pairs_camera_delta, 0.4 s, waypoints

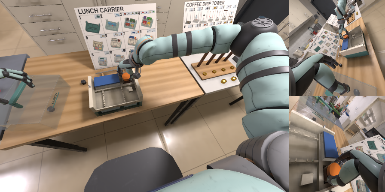R -91 -96 532, -6 51 86, -89 -42 19, 37, tips 12 15 104, 18 63 105, 3 65 105. L -385 -12 325, -6 51 86, -52 72 -46, 61, tips 13 -3 104, 18 -76 105, 3 -76 106. Base. Camera 511, 6 -51 -86

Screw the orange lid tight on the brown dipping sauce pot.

R: position x=+0 y=+1 z=+5 rotation rx=-2.9 ry=+22.0 rz=+37.6 grip=-15 thumb thumb_x=+2 thumb_y=+20 thumb_z=-5 index index_x=-1 index_y=-13 index_z=-3 middle middle_x=+1 middle_y=-8 middle_z=-1 | L: position x=+0 y=+0 z=+1 grip=-1 thumb thumb_x=+0 thumb_y=+0 thumb_z=+0 index index_x=+0 index_y=+0 index_z=+0 middle middle_x=+0 middle_y=+0 middle_z=+0 | base forward=+0 left=+0 turn_left=+0.0
